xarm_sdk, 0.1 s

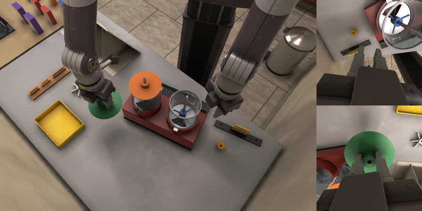R 499 -262 1040, -2 1 -100, -18 -98 -1, 29. L 440 87 1061, 0 0 -100, -73 -68 0, 24. Base. Camera 756 -5 1667, -42 -12 -90, -27 96 0
right.set_servo_cartesian([498.9, -262.1, 1039.5, -179.5, 1.1, -10.1])
right.set_gripper_position(259)
left.set_servo_cartesian([440.2, 87.5, 1061.3, -179.8, 0.1, -47.0])
left.set_gripper_position(216)
base.move(0.0, 0.0, 0.0)

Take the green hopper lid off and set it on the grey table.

right.set_servo_cartesian([504.6, -284.0, 991.3, -179.9, 0.5, -12.8])
right.set_gripper_position(165)
left.set_servo_cartesian([447.8, 62.7, 1084.8, -179.9, -0.3, -38.0])
